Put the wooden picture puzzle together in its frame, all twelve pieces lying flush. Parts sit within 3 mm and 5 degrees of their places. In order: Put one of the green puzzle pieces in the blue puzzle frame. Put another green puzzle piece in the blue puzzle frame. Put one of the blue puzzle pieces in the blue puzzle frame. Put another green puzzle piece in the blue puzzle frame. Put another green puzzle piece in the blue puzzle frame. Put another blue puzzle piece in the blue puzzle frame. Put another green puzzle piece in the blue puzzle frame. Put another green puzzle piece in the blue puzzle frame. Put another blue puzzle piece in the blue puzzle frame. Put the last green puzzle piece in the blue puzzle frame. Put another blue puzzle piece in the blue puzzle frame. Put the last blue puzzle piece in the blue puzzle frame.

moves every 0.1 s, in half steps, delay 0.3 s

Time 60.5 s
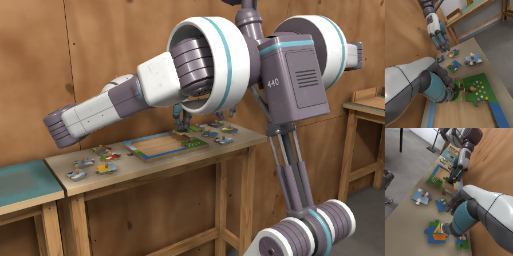C517 R540612664497600498409496460034t521531654i534585655m509585654e660541626 L486614627502600502437503422001t522453653i534432655m509432655e403579516

hold
hold
hold
hold
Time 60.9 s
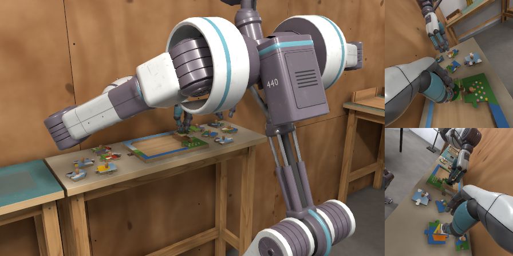C517 R539612663497600498409496460034t521531654i534585655m509585654e660541626 L487615627502600503437503423001t522453653i534432655m509432654e403580516

L499500502
hold
hold
hold
L498510499502502501500
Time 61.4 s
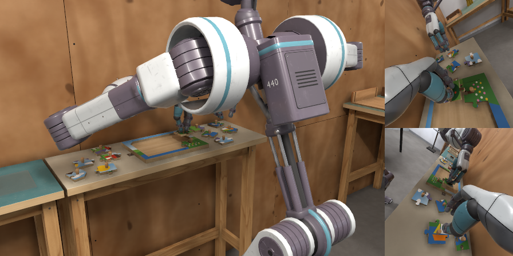C517 R539612663497600498409496460034t521531654i534585655m509585654e660541626 L487615627502600503437503423001t522453653i534432655m509432655e403580516

L498522499
L500526500502502501500
L500520500
L500512500
L500508500
